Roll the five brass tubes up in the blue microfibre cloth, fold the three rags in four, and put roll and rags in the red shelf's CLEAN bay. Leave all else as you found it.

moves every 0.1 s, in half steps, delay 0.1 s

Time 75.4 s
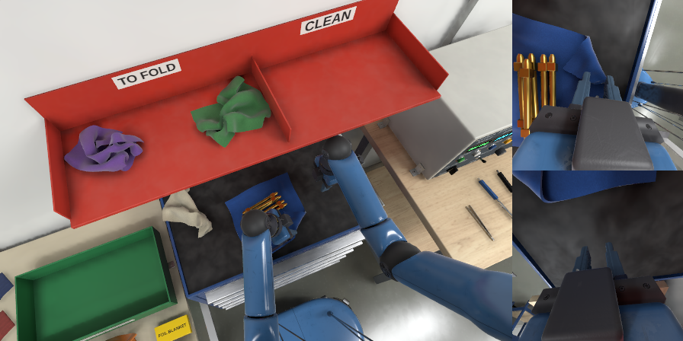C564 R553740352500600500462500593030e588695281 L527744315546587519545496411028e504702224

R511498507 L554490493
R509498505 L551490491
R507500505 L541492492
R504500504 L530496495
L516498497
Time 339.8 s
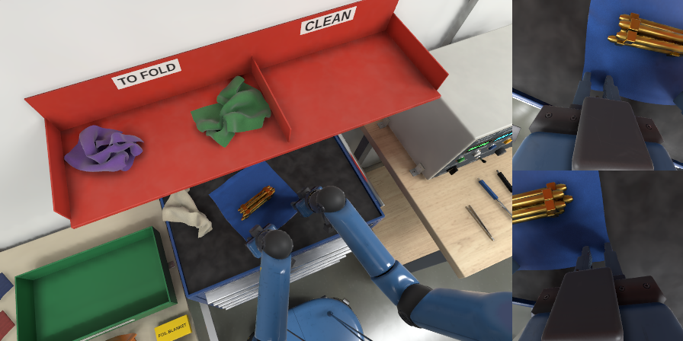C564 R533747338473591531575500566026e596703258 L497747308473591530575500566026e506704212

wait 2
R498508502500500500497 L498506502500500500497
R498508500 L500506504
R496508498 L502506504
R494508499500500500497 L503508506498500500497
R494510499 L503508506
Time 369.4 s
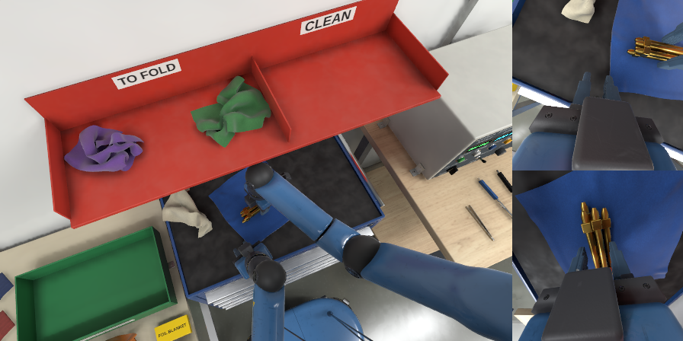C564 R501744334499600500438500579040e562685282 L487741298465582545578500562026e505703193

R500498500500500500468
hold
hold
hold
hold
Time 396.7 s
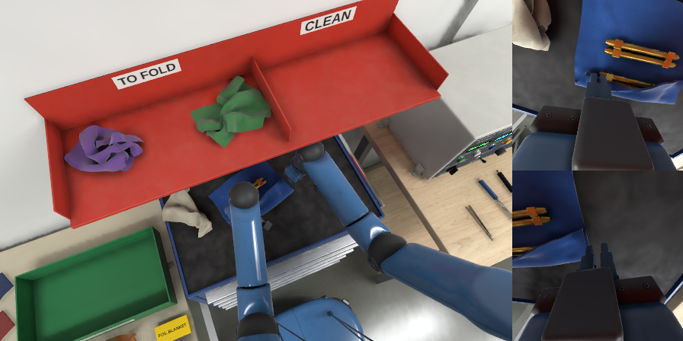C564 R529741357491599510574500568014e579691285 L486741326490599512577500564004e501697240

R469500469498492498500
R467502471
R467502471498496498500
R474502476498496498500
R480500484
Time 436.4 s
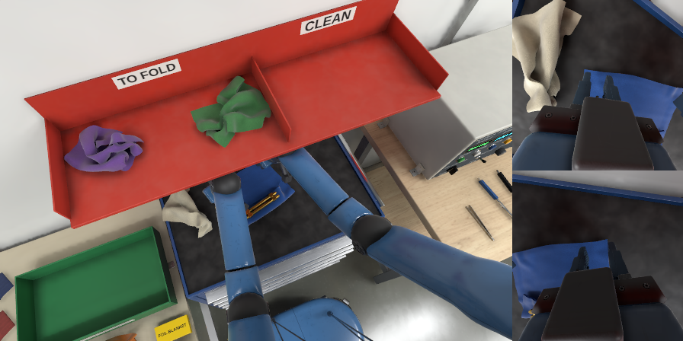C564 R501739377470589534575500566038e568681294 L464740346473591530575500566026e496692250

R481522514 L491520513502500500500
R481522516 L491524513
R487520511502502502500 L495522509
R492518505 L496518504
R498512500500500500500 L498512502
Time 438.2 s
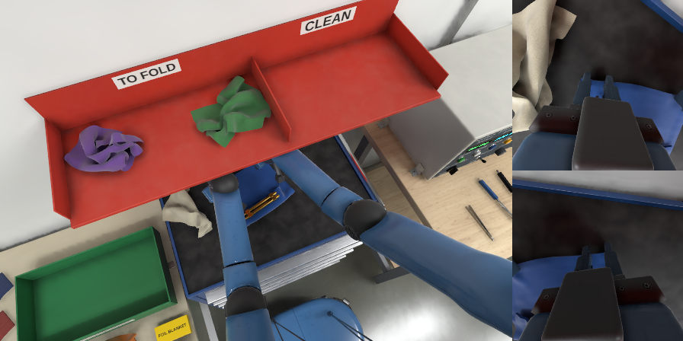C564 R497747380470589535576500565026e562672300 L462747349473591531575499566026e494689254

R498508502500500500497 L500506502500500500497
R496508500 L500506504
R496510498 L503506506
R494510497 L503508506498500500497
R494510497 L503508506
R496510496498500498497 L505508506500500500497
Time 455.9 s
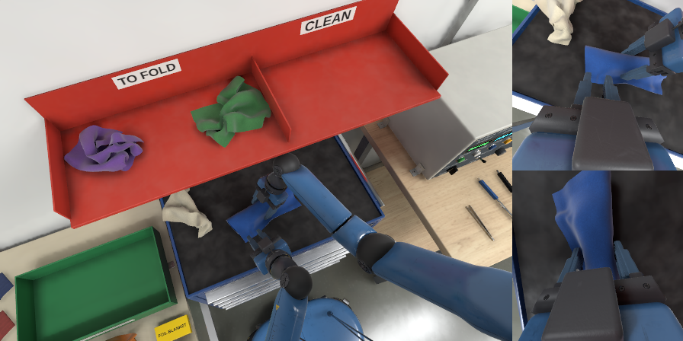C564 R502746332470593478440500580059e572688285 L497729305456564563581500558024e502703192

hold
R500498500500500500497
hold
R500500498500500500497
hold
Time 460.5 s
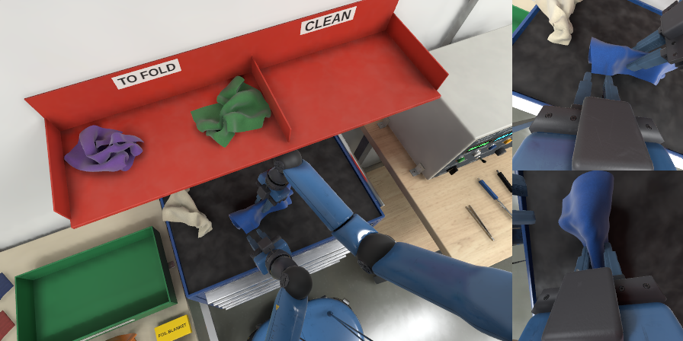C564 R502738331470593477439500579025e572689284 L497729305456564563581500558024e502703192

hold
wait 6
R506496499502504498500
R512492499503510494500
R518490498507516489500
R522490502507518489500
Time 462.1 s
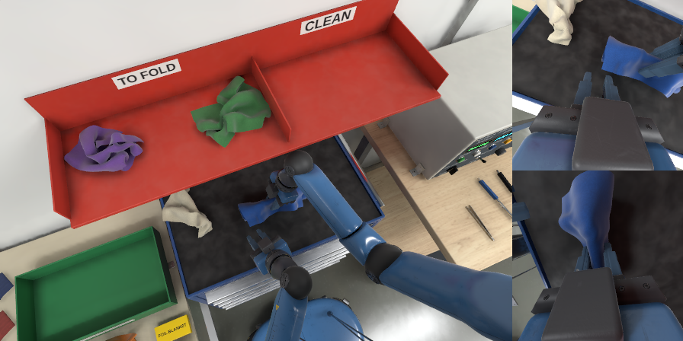C564 R511736334473596489463500593025e577693279 L497729305456564563582500558024e502703192

R531498509500524500500
R529498509500524500500
R529496511500526500500
R531498511500526500500
R531498511500524500500
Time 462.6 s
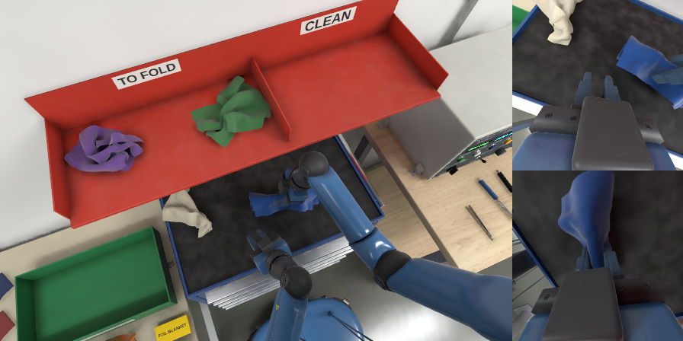C564 R520735337471596497487500599024e583696276 L497729305456564563582500558024e502703192

R531498509500524498500
R529496511500526500500
R531498511500526500492
R533498513500526500500
R533498513500524500500
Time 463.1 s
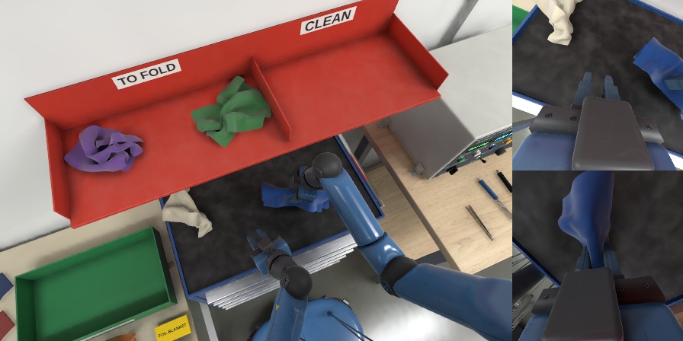C564 R529735340471596504511500599024e587698273 L497729305456564563582500558024e502703192

R533498513500524500500
R533498513500526500500
R533498513500526500500
R533500513500526498500
R533498513500524500500
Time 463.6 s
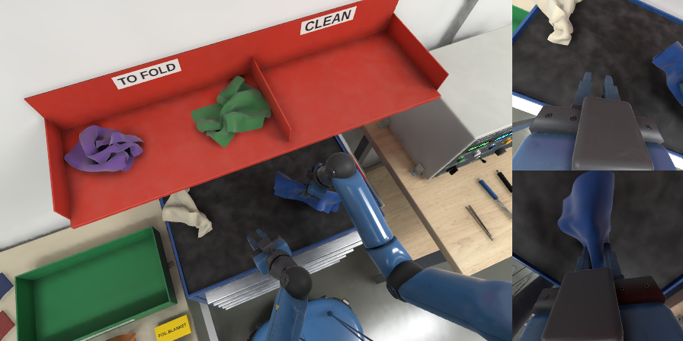C564 R538735344473596510535500594024e591700270 L497729305456564563582500558024e502703192

R533498513500524500500
R535498513500526500500
R533498513500526500500
R533498513500526500500
R535498513500524500500
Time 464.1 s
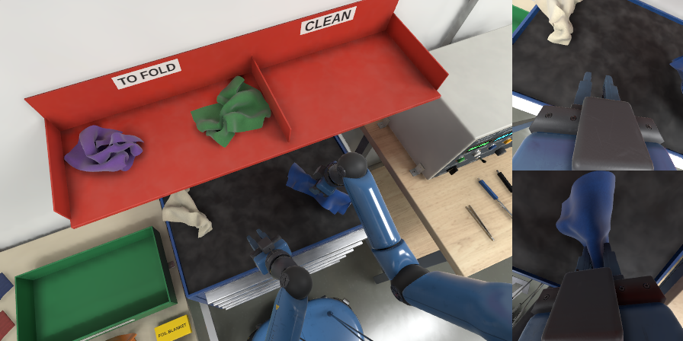C564 R547735348476596517557500582023e594701269 L497729305456564563582500558024e502703192

R535498513500524500500
R535500513500526498500
R535500511500526498492
R537500511502526500500
R539500511502526500500
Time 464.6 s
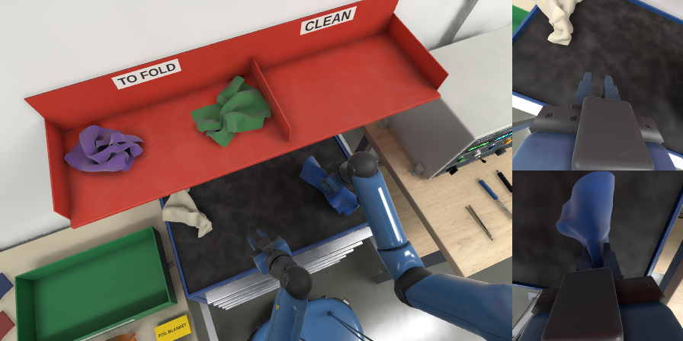C564 R557735351481596522575500566023e596701267 L497729305456564563582500558024e502703192

R539500511500524500500
R537500511500524500500
R537500511500526500500
R537500511500524500500
R531500509500520500500
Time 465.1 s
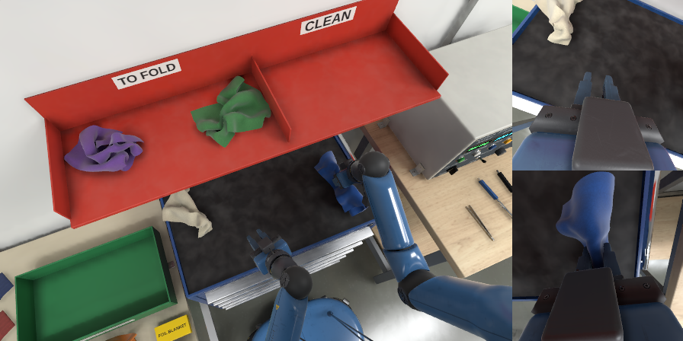C564 R568736355486596526589500546022e599702266 L497729305456564563582500558024e502703192

R523500506500516500500
hold
R504498500
hold
hold
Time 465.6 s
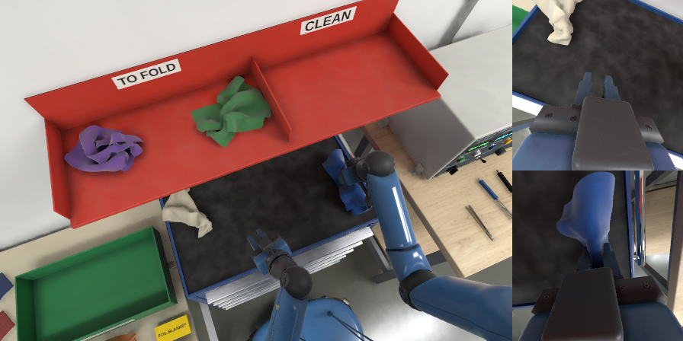C564 R572736356489596527593500538022e599702266 L497729305456564563581500558024e502703192

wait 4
R498502500
R498506498
R498508498
R498508498500502500500
R498508498
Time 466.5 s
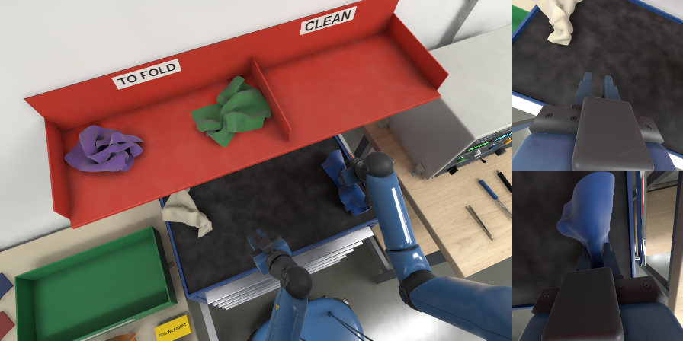C564 R572738356489596527593500538022e599702266 L497729305456564563581500558024e502703192

R500510498
R498510498
R498508498
R496508498
R494510497
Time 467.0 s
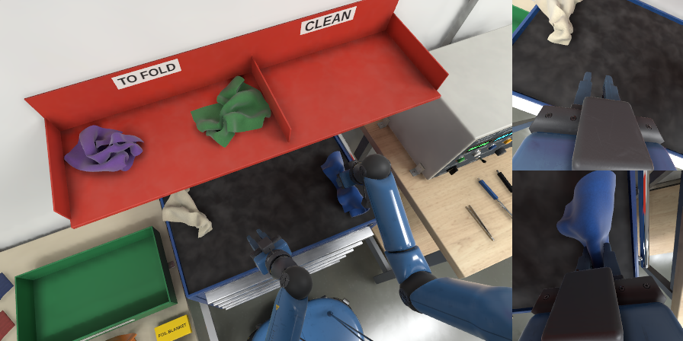C564 R571741356489596527593500537022e600702265 L497729305456564563581500558024e502703192

R494510497
R494510497
R494512497
R492512497
R500498500500500500500
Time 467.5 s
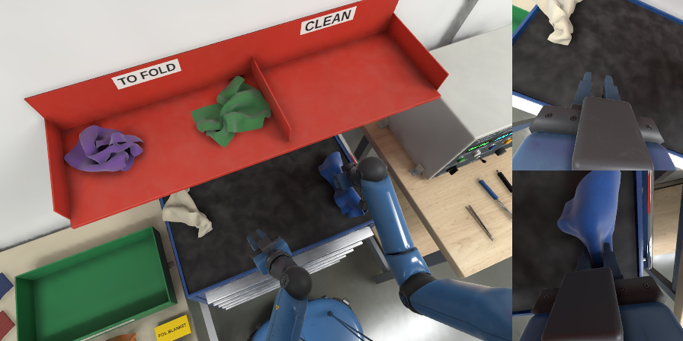C564 R569742355489595528593499537023e599702264 L497729305456564563581500558024e502703192

R504498502
hold
hold
R502502500
hold
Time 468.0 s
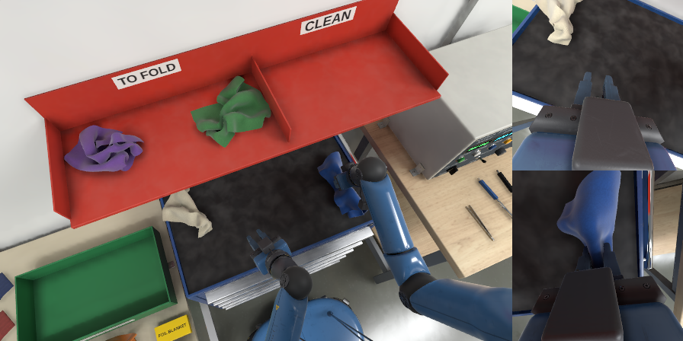C564 R569742355489595528593499537022e599702264 L497729305456564563581500558024e502703192

hold
R500498500
hold
hold
hold
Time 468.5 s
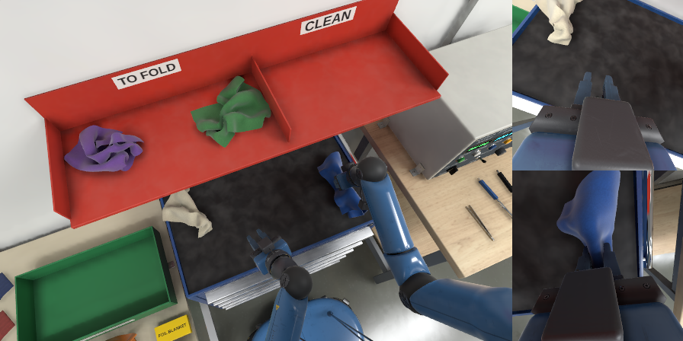C564 R569742355489595528593499537022e599702264 L497729305456564563582500558024e502703192

R500500500
R500498500
hold
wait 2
R500498500
hold
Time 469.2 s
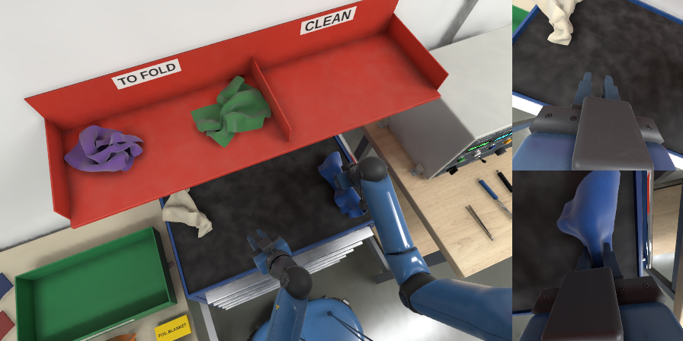C564 R569742355489595528593499537022e599702264 L497729305456564563581500558024e502703192

hold
hold
R500502500500500500528
R502504500
R502508500498500500500
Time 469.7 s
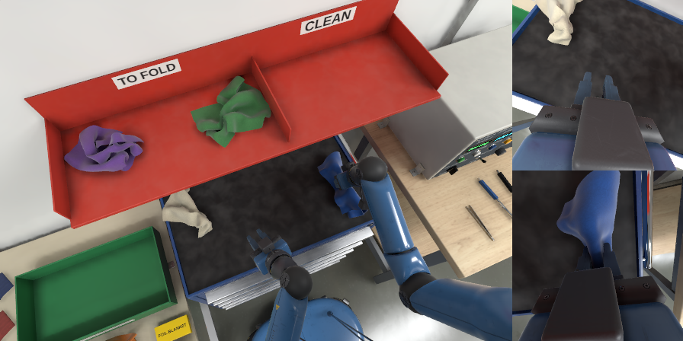C564 R569742355490595528593499537026e599702264 L497729305456564563581500558024e502703192

hold
hold
hold
hold
hold
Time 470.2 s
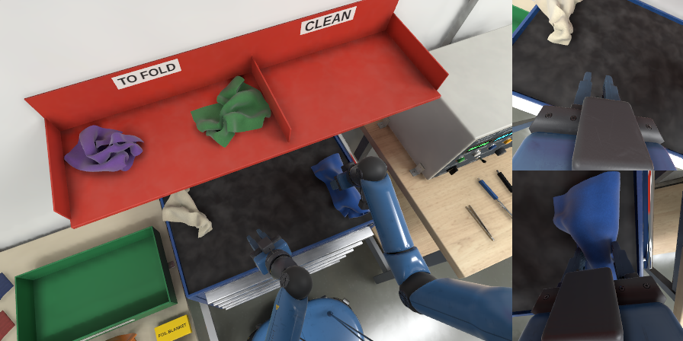C564 R570743355489596527593500537050e599702264 L497729305456564563581500558024e502703192

hold
hold
hold
hold
hold
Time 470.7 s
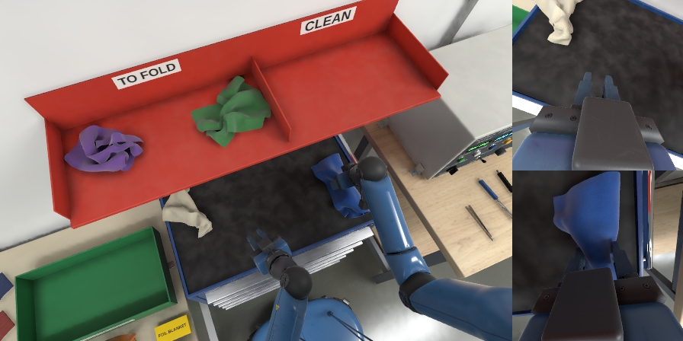C564 R570743355489596527593500537050e599702264 L497729305456564563581500558024e502703192

hold
hold
hold
hold
hold
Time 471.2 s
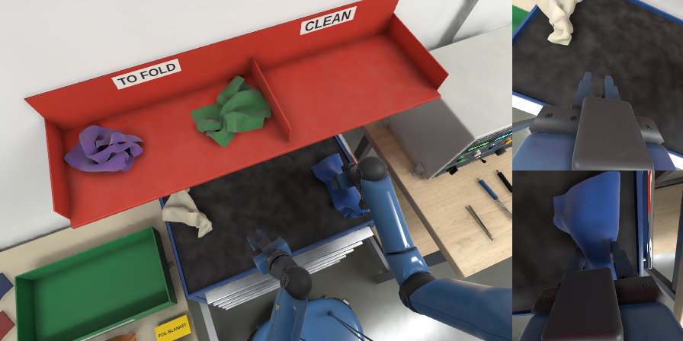C564 R570743355489596527593500537050e599702264 L497729305456564563581500558024e502703192

hold
hold
hold
hold
hold
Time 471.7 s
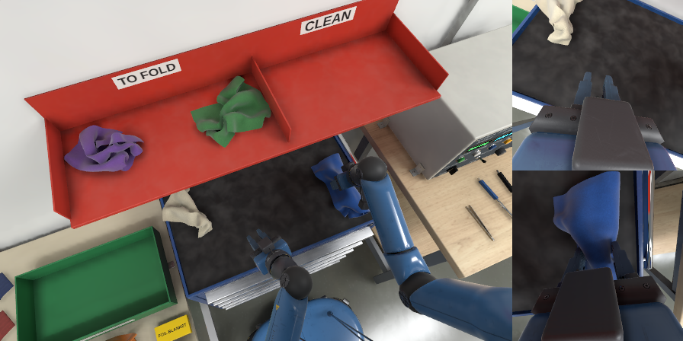C564 R570743355489596527593500537050e599702264 L497729305456564563581500558024e502703192

hold
hold
hold
hold
hold
hold
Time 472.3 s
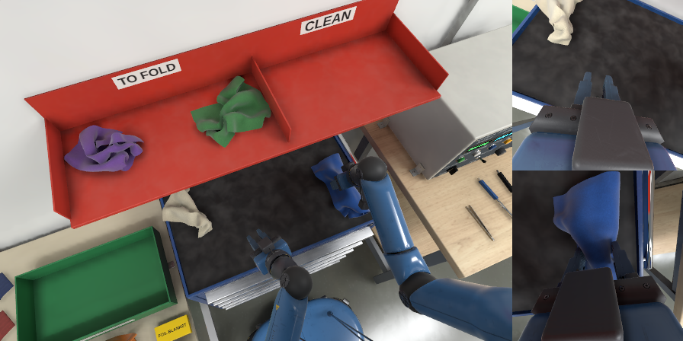C564 R570743355489596527593500537050e599702264 L497729305456564563581500558024e502703192

hold
hold
hold
hold
hold
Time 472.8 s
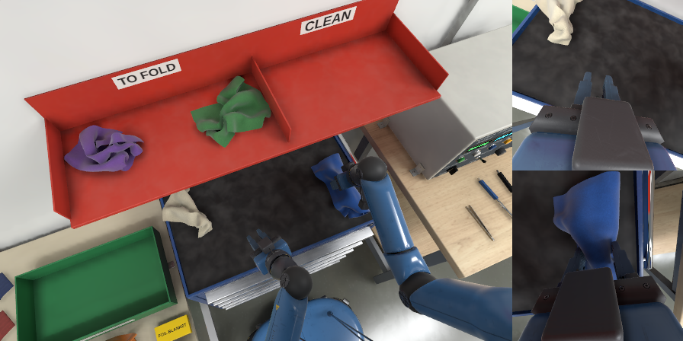C564 R570743355489596527593500537050e599702264 L497729305456564563581500558024e502703192

hold
hold
hold
hold
hold
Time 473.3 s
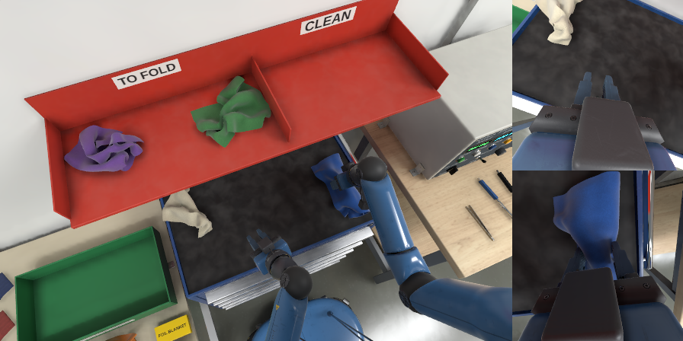C564 R570743355489596527593500537050e599702264 L497729305456564563581500558024e502703192

hold
hold
hold
hold
hold
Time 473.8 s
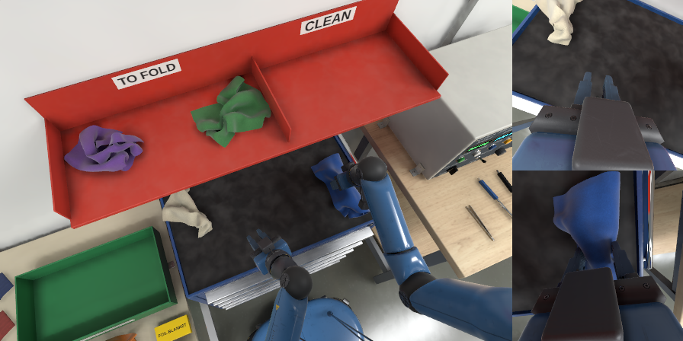C564 R570743355489596527593500537050e599702264 L497729305456564563581500558024e502703192

hold
hold
hold
hold
hold
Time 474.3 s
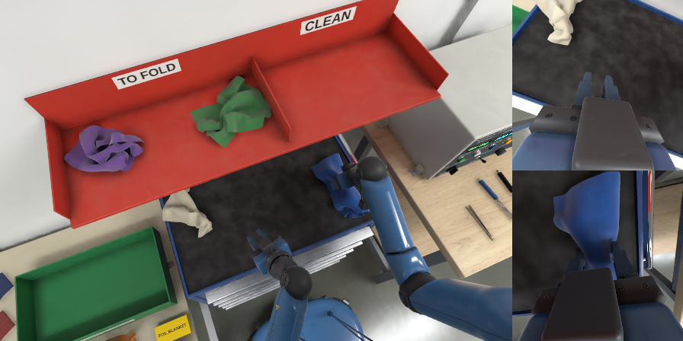C564 R570743355489596527593500537050e599702264 L497729305456564563581500558024e502703192

hold
hold
R502500500
R502500502
R504500502
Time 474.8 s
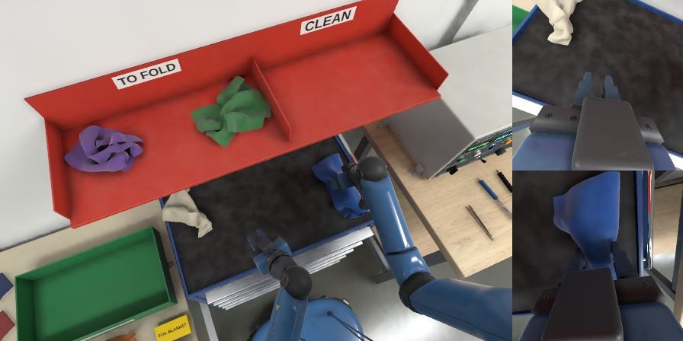C564 R570743355489596527593500537050e599702264 L497729305456564563581500558024e502703192

hold
R502498500
R502498500
hold
R502500500
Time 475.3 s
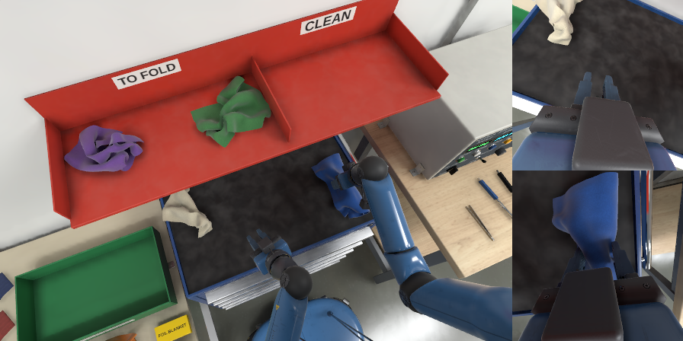C564 R570743355489596527593500537050e599702264 L497729305456564563581500558024e502703192

hold
hold
hold
R500500500500500500522
hold
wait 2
